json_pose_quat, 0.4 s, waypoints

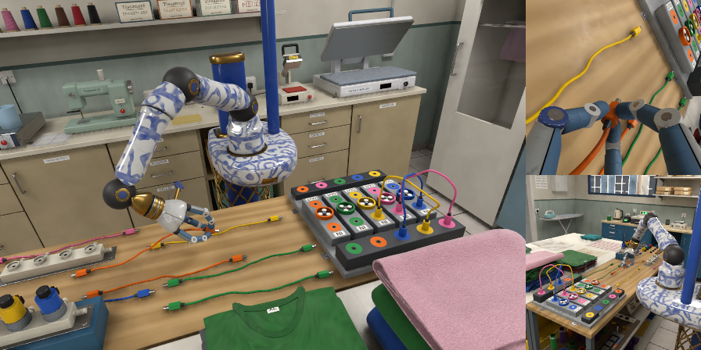R 450 -213 69, -4 74 -67, 90 32 31, 10, tips 0 -14 145, 9 6 143, -12 7 144. Base. Camera 1164 -227 612, -85 22 -48, 28 96 -7
{"arm": {"position": [0.450, -0.213, 0.069], "rotation": [0.230, -0.476, -0.779, -0.337], "gripper": 0.010, "thumb": [0.000, -0.014, 0.145], "index": [0.009, 0.006, 0.143], "middle": [-0.012, 0.007, 0.144]}, "base": [0.000, 0.000, 0.000]}

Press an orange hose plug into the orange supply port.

{"arm": {"position": [0.482, -0.136, 0.091], "rotation": [0.197, -0.559, -0.784, -0.182], "gripper": 0.026, "thumb": [-0.001, 0.015, 0.124], "index": [-0.019, -0.011, 0.118], "middle": [0.021, -0.016, 0.112]}}
